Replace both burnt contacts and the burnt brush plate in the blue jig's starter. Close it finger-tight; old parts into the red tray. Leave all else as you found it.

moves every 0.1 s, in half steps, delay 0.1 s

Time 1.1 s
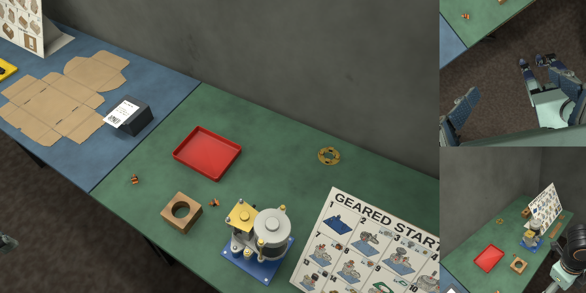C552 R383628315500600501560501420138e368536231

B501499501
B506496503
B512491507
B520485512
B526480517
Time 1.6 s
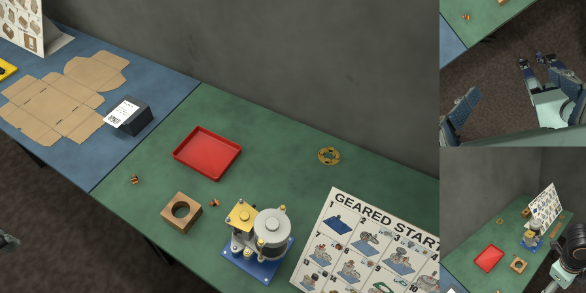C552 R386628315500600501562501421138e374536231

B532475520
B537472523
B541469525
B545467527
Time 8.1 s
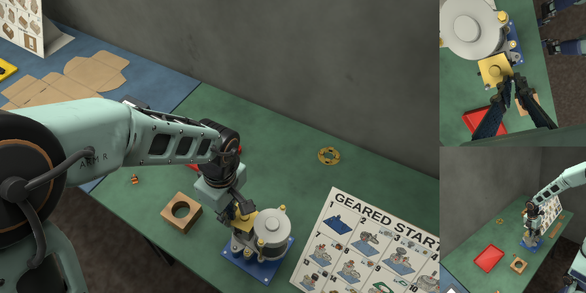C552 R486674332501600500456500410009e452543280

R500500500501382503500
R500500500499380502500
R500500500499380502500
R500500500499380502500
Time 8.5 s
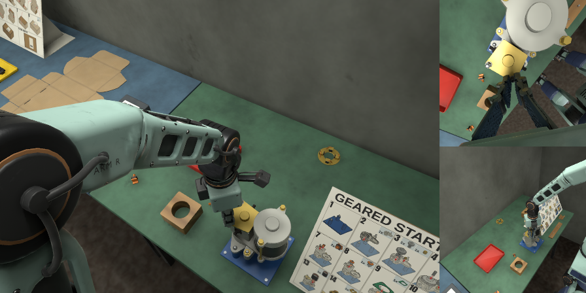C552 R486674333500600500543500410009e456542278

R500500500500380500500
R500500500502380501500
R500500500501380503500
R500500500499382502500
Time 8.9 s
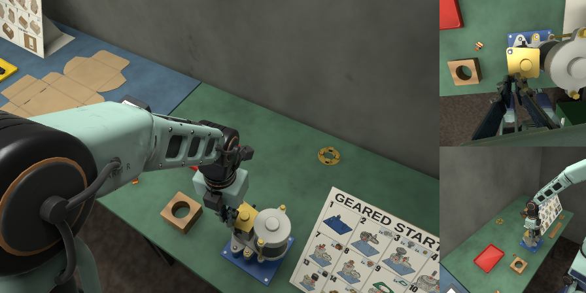C552 R486674333500600500598500478009e460542276

R500500500500382500500
R500500500500382500500
R500500500500380500500
R500500500499380502500
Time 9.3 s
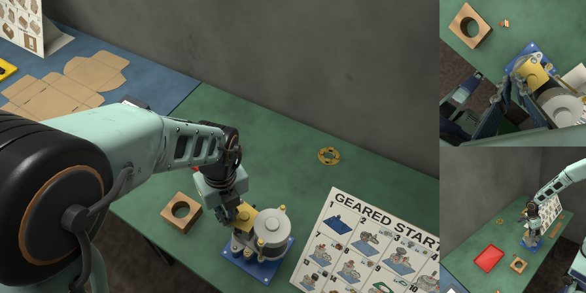C552 R486674333500600500578500563009e463542275

R500500500499382502500
R500500500501380503500
R500500500502382501500
R500500500500384500500
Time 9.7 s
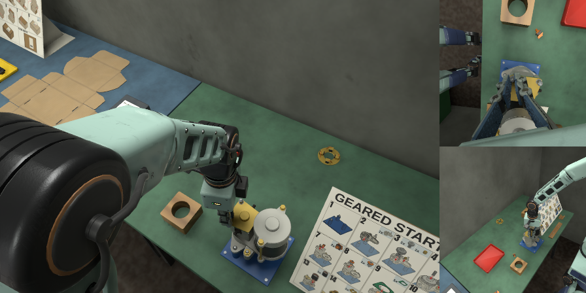C552 R486674332500600500500500600009e466542273

R500500500500394500500
R500500500499416502500
R500500500501446503500
R500500500502476501500
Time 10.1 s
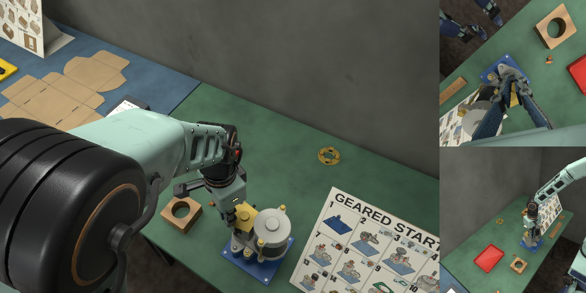C552 R486674332500600500442500581009e469543272

hold
hold
R499500502500502500510
R499500502500502500507
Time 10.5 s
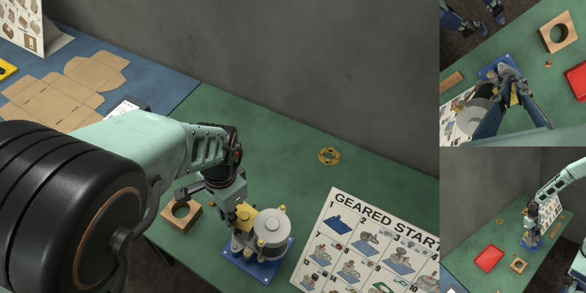C552 R486674332500600500439500580009e469543272

hold
hold
R501500498500506500500
R501500498498540499500
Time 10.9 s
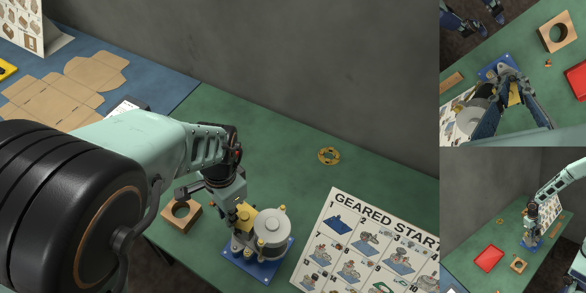C552 R486674333500600500441500581017e469543272

R500500500498580499500
R499500502500606500500
R500500500501614498500
R501500498501618498500
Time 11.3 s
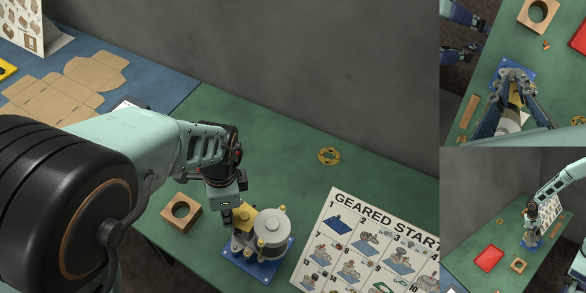C552 R486674333500600500498500600017e467543273

R500500500500620500500
R500500500498620499500
R500500500498620499500
R500500500501618498500
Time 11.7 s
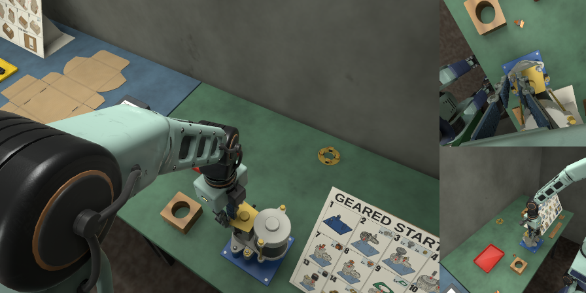C552 R486674333500600500583500555017e463542275

R500500500501620498500e478500510
R500500500500618500500
R500500500500618500500
R501500498498618499500
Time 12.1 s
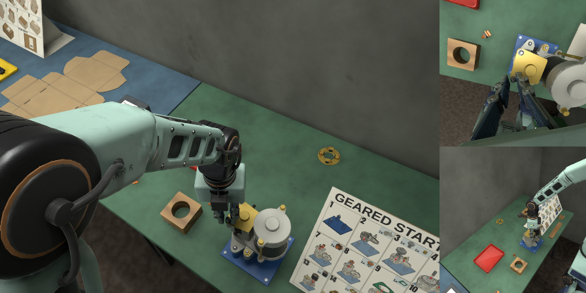C552 R486674333500600500595500469017e459542277

R500500500498620499500
R499500502501620498500
R500500500501618498500
R501500498500620500500
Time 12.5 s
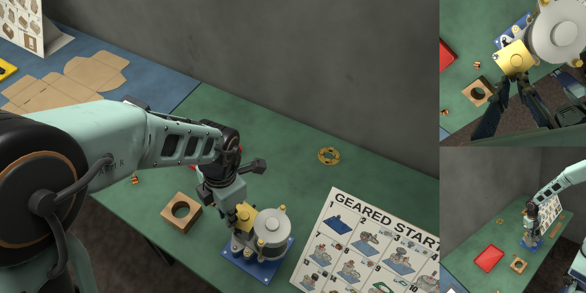C552 R486674332500600500535500406017e456542278

R500500500500618500500
R499500502498618499500
R500500500499618497500
R500500500501620498500
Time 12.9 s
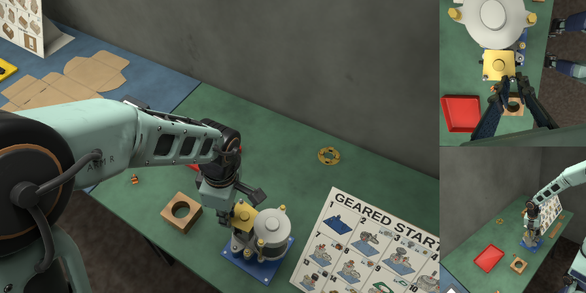C552 R486674333500600500449500414017e452543280

R500500500501618498500
R500500500500610500500
R500500500500596500490
R500500500500558500500
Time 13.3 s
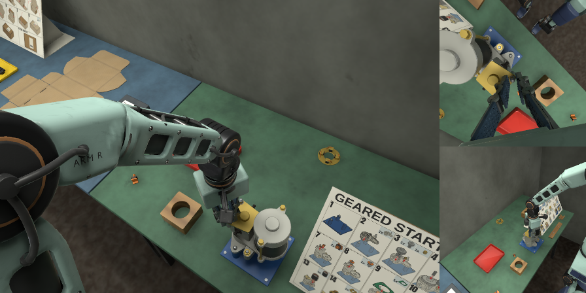C552 R486674333500600500402500479016e449543282

hold
hold
hold
hold
R500500500498494499500
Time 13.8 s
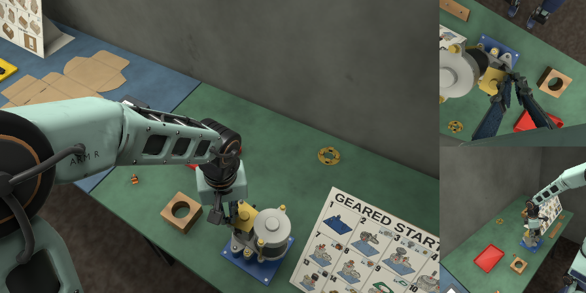C552 R486674333500600500401500487010e449543282

R500500500500458500500
R500500500500420500500
R500500500500396500500
R500500500499386502500
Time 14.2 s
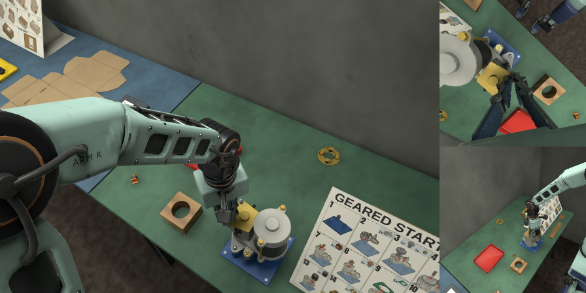C552 R486674333501600500414500449009e451543281

R500500500501382503500
R500500500501382503500
R500500500499380502500
R500500500499380502500
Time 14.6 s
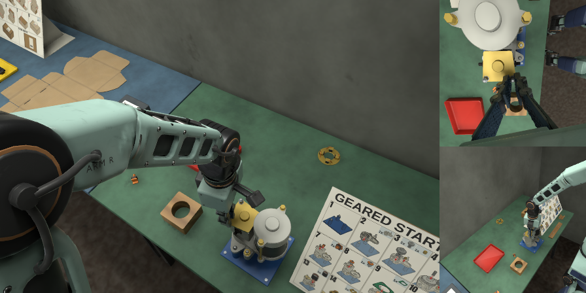C552 R486674332500600500474500403009e454542279

R500500500499382502500
R500500500502380501500
R500500500502382501500
R500500500499382502500
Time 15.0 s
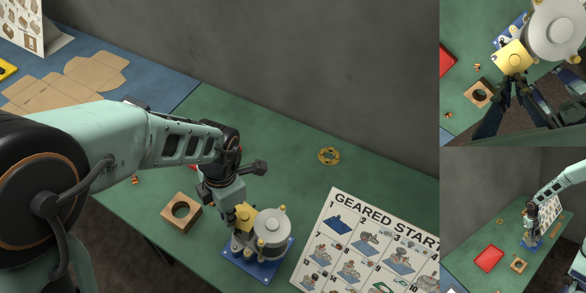C552 R486674332500600500560500420010e457542277

R500500500499382502500
R500500500499380502500
R500500500502382501500
R500500500502382501500
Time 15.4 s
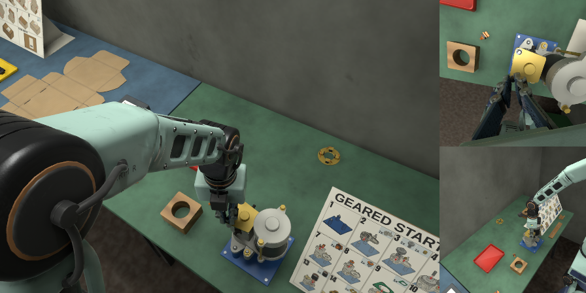C552 R486674332500600500600500497010e461542276

R499500502500380500500
R499500502499380502500e507500498
R499500502499380502500
R500500500502382501500
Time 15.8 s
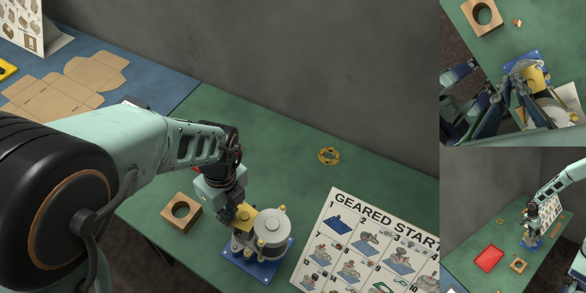C552 R486674332500600500556500583010e464542275

R500500500502380501500
R500500500500382500500
R500500500500390500500
R500500500499404502500
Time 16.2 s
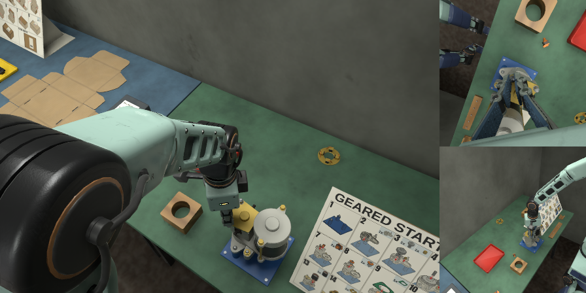C552 R486674332501600500471500596009e467542273

R500500500499442502500
hold
hold
hold
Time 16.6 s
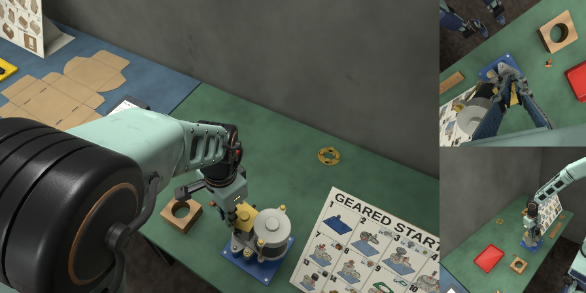C552 R486674332500600500440500580009e468543273

R500500500500500500510
R500500500500500500507
hold
hold
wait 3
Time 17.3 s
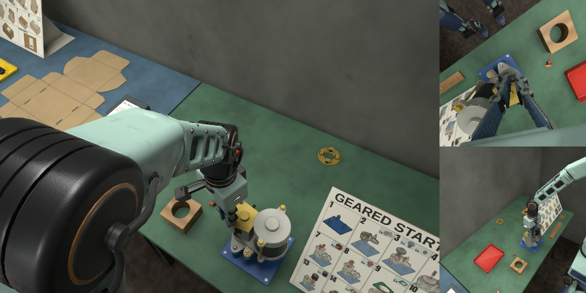C552 R486674332500600500440500580017e468543273

hold
R500500500500522500500
R500500500500562500500
R500500500501594498500
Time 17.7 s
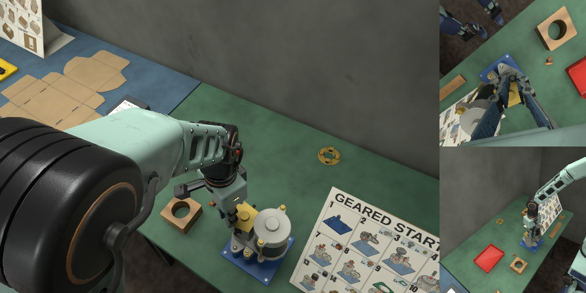C552 R486674332500600500458500591017e467543273

R497500501501610498500
R498498499500616500500
R500498500500618500500
R502500501498618499500
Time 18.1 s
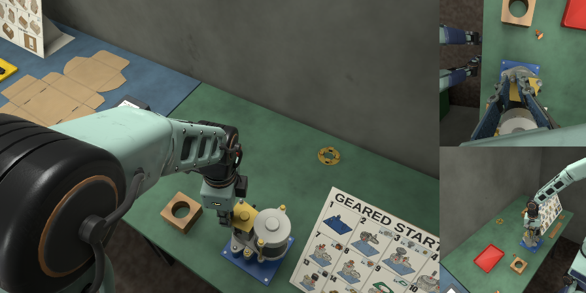C552 R486674332500600500542500591017e464542274

R500502500498618499500
R500502500499620497500
R500500500499620497500
R500498500500618500500
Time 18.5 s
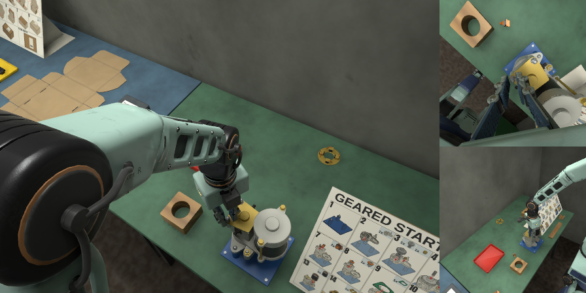C552 R486674333500600500597500525017e461542276

R500500500500620500500
R500500500501620498500
R500500500499616497500
R500500500500618500500
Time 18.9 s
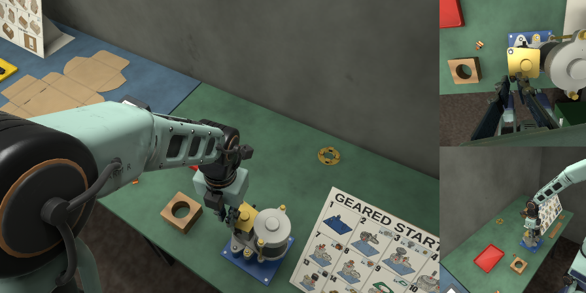C552 R486674333500600500580500440017e458542277

R500500500500620500500
R500500500500618500500
R500500500499620497500
R500500500499618497500
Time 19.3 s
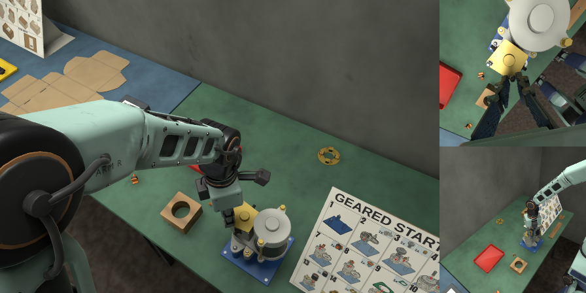C552 R486674332500600500502500400017e455542278

R500500500501618498500
R500500500500618500500
R500500500500618500500e477504512
R500500500501614498500
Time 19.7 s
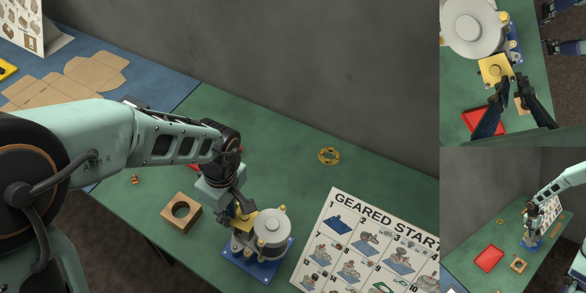C552 R486674333500600500423500436017e451543280

R498500499499606497500
R500500500498580499490
R502500501500536500500
R500500500
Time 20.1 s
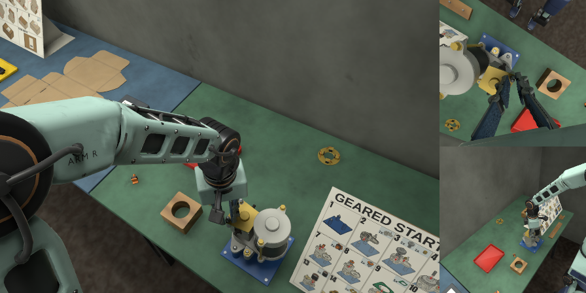C552 R486674333500600500401500487010e448544282

R500500500500500500500
hold
hold
R501500498500478500500
R501500498500438500500
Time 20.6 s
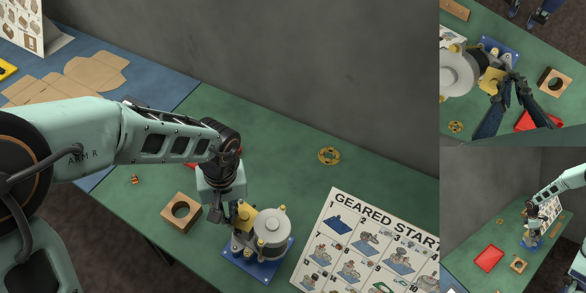C552 R486674333500600500401500486009e448543282

R501500498500406500500
R500500500499388502500
R500500500499382502500
R500500500501382503500
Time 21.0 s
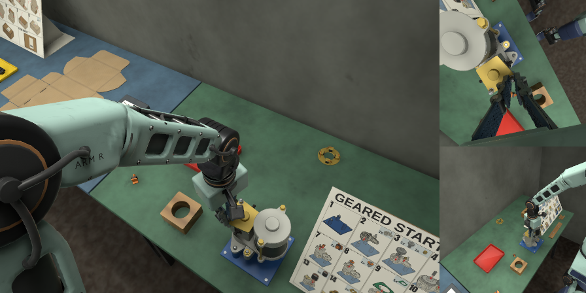C552 R486674333500600500427500431009e451543280

R500500500501380503500
R500500500500380500500
R500500500500380500500
R502500501499380502500
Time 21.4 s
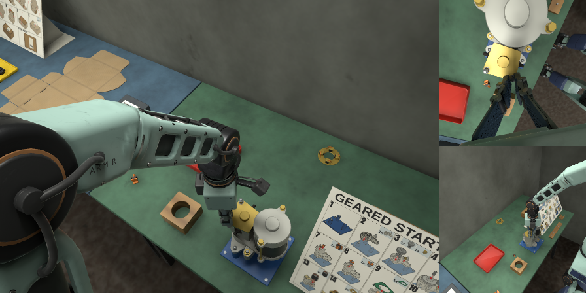C552 R486674332501600500519500402009e456542278

R502500501499382502500
R502500501501380503500
R500500500501380503500
R499500502500382500500
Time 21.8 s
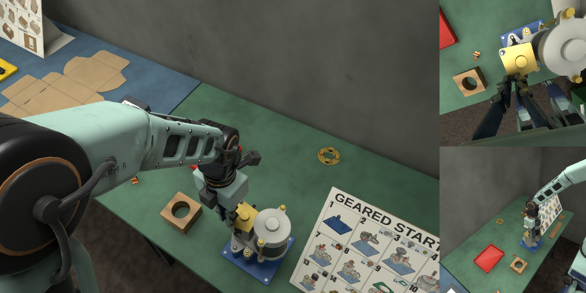C552 R486674332500600500583500444009e458542277

R499500502500380500500
R499500502499380502500
R499500502501382503500
R499500502502382501500
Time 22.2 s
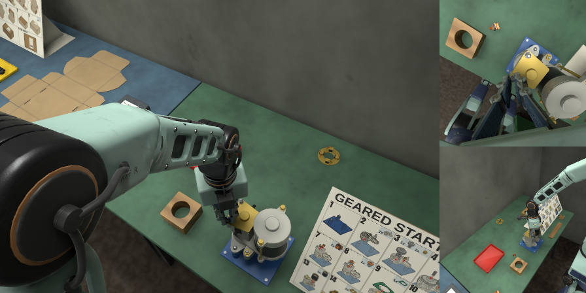C552 R486674332500600499592500540009e462542275

R499500502502380501500
R499500502499382502500
R497500501499380502500
R497500501501382503500
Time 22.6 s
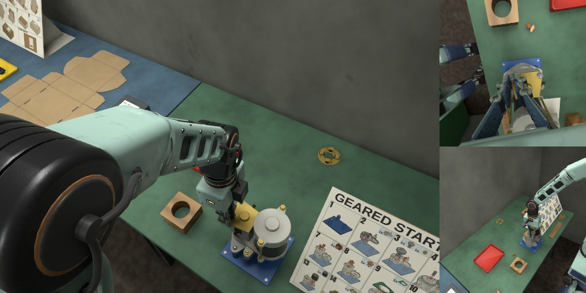C552 R486674332500600499526501597009e465542274

R497500501502386501500
R498500499502394501500
R498500499499420502500
R498500499499462502500
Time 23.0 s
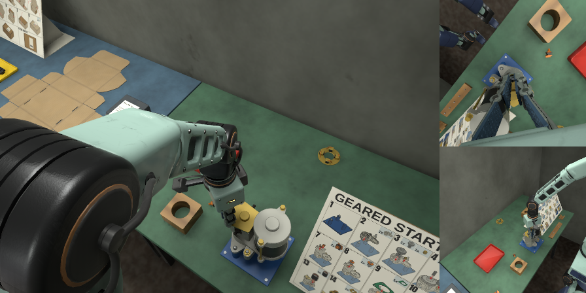C552 R486674333500600500447500585009e468543272

hold
hold
R498500499500502500507
hold
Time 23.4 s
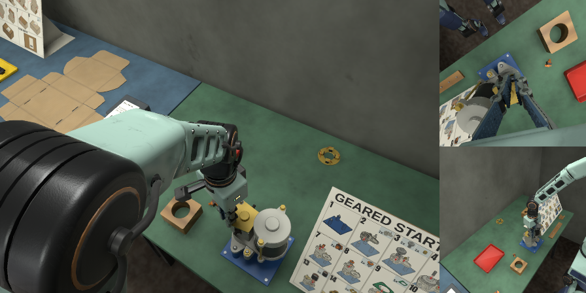C552 R486674333500600500439500579009e468543272

hold
hold
R502500501500508500500
R500500500500542500500
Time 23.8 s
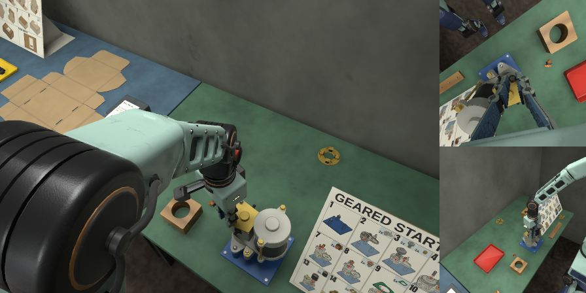C552 R486674332500600500440500580017e468543272

R500500500500580500500
R500500500500604500500
R500500500501614498500
R500500500499618497500
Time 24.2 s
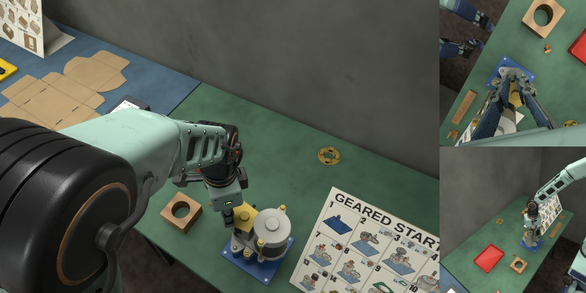C552 R486674333500600500487500599017e466542273

R500500500498618499500
R502500501500618500500
R500500500500618500500
R498500499500620500500e480498510
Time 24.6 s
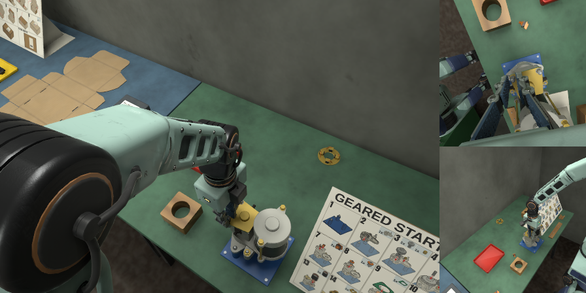C552 R486674333500600500577500564017e463542275

R500500500499620497500
R500500500499618497500
R500500500500618500500
R500500500500616500500
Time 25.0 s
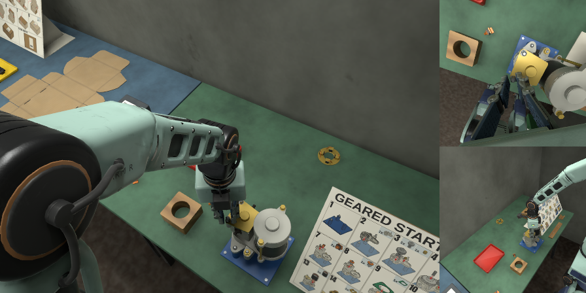C552 R486674333500600500598500479017e459542276

R500500500498616499500
R500500500498618499500
R500500500501618498500
R500500500501618498500
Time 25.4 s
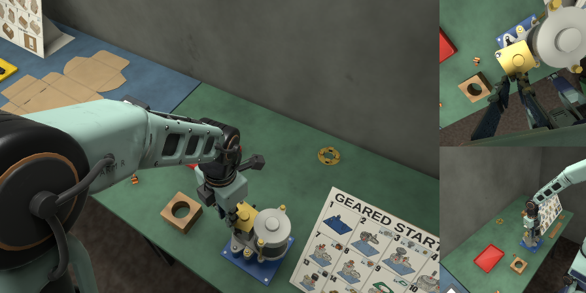C552 R486674333500600500545500411017e456542278

R500500500501618498500
R502500501498618499500
R500500500500618500500
R500500500501620498500
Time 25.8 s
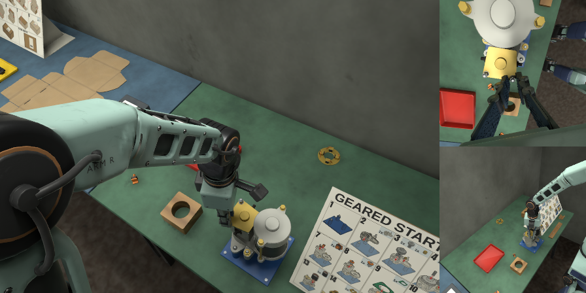C552 R486674333500600500459500409017e453543280

R499500497499618497500
R500500500498610499500
R501500503500598500490
R500500500501558498500
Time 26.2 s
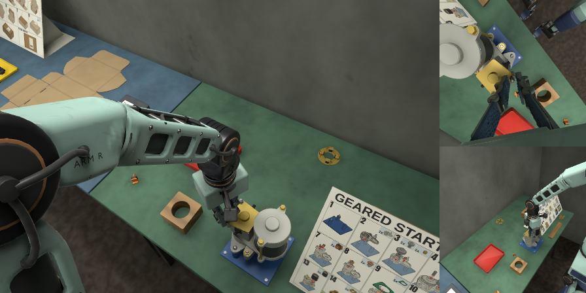C552 R486674333500600500404500471017e449543282

hold
R501500498500502500500
R500500500499494502500
R500500500500458500500
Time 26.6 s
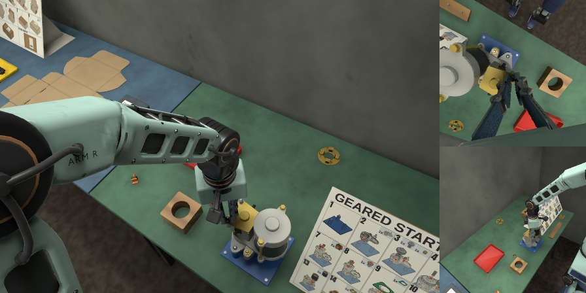C552 R486674333500600500401500487010e449543281

R500500500500418500500
R501500498499394502500
R501500498499386502500
R501500498502382501500
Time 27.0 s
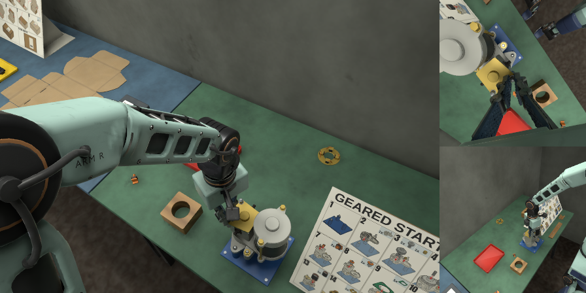C552 R486674333500600500427500431009e452543280

R500500500501382503500
R500500500499382502500
R500500500500380500500
R500500500500380500500
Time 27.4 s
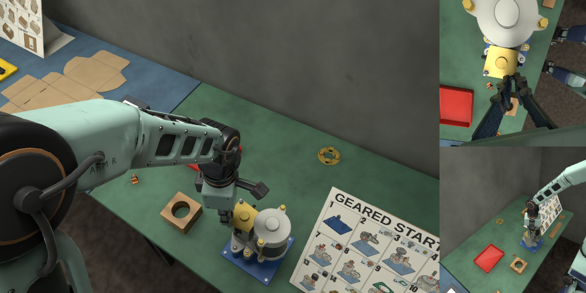C552 R486674332500600500507500400009e456542278

R502500501499380502500
R502500501499380502500
R502500501501380503500
R499500502502380501500
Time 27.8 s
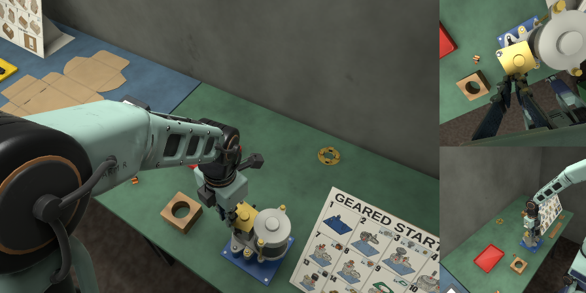C552 R486674332500600500576500435009e458542277

R499500502500380500500
R499500502500380500500
R499500502499382502500
R499498502501382503500
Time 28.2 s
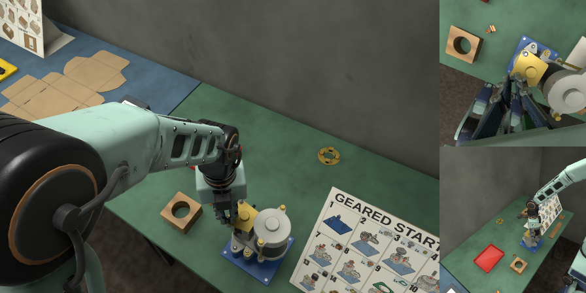C552 R486674332500600500596500529009e462542275

R499498502501380503500e506500496
R499498502502382501500
R497498501500380500500
R497498501500382500500
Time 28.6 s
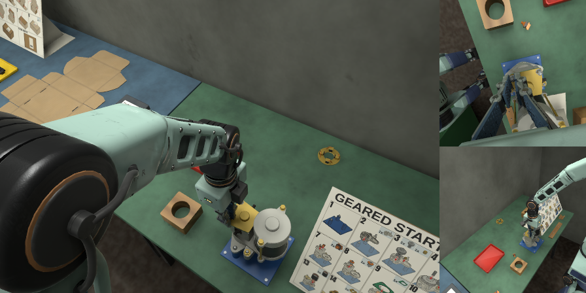C552 R486674332500600500536500593009e464542274

R497498501501384503500
R498498499501388503500
R498498499501402503500
R498498499500442500500
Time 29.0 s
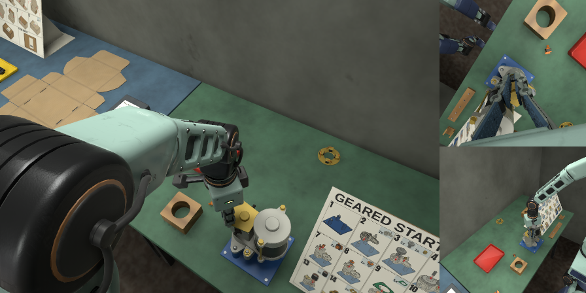C552 R486674333500600500454500589009e467542273

R498498499500480500500
hold
hold
R498498499500500500507
